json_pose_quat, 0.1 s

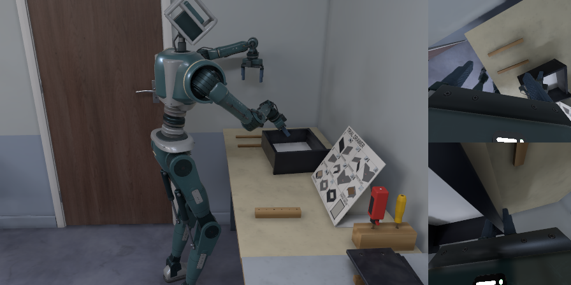R 622 0 105, 62 -8 -78, 26 96 11, 15. L 554 296 358, 1 0 -100, 51 -86 0, 110. Base. Camera -523 -1666 829, 36 86 -36, 92 -39 -1
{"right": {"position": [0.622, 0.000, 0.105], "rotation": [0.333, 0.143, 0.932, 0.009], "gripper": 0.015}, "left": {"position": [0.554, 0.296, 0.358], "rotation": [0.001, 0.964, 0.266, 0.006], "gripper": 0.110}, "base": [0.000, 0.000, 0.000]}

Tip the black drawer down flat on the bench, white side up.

{"right": {"position": [0.622, 0.002, 0.093], "rotation": [0.326, 0.140, 0.935, -0.001], "gripper": 0.000}, "left": {"position": [0.553, 0.296, 0.358]}}
